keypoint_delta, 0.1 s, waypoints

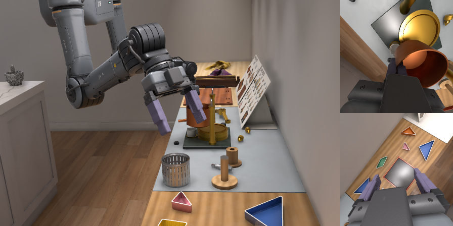R 13 282 808, 34 84 -42, -77 0 -63, 94. L 75 587 1890, 2 100 -4, 64 -4 -77, 8. Base. Camera 758, -2 30 95, 100 5 0

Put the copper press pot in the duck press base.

R500500500 L560509530498500503509501491 B500500500
